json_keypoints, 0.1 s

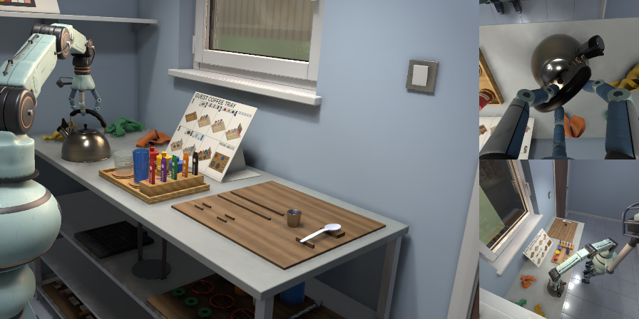R 436 528 185, 0 0 -100, 54 84 0, 47, tips 0 -8 146, 32 32 146, -36 21 146. Base. Camera -361 -1270 560, 65 71 -28, 75 -66 5
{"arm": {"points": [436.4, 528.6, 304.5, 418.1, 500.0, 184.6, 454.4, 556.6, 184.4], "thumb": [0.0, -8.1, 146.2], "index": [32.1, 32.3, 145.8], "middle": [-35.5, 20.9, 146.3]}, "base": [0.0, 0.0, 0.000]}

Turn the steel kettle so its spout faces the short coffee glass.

{"arm": {"points": [436.0, 528.6, 305.4, 426.1, 495.0, 185.8, 444.3, 559.9, 185.0], "thumb": [0.0, -15.1, 145.2], "index": [35.2, 20.2, 146.3], "middle": [-35.3, 20.7, 146.2]}}
